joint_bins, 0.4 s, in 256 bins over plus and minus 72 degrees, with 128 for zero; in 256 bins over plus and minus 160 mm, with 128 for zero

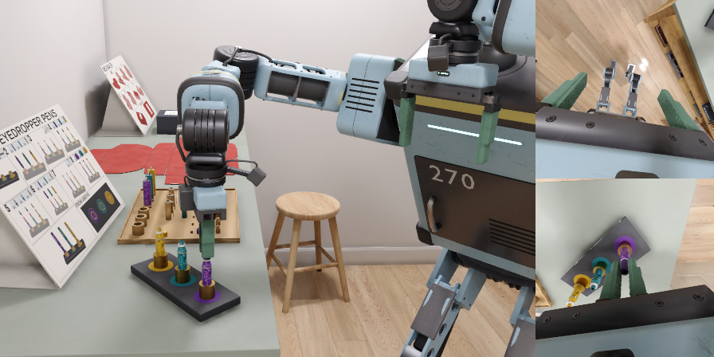R joints -46 136 69 93 100 -80 -105, 555 -267 113, 0 -1 -100, 49 87 -1, 12. L joints 148 21 -82 108 -58 98 -89, 363 41 326, 0 0 -100, 0 -100 0, 110. Torso joints 382. Base. Camera 1083 393 526, -68 -66 -32, -71 71 2

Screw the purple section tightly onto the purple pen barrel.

130 128 125 128 130 130 210 20 128 128 128 128 128 128 128 255 128 128 128 128
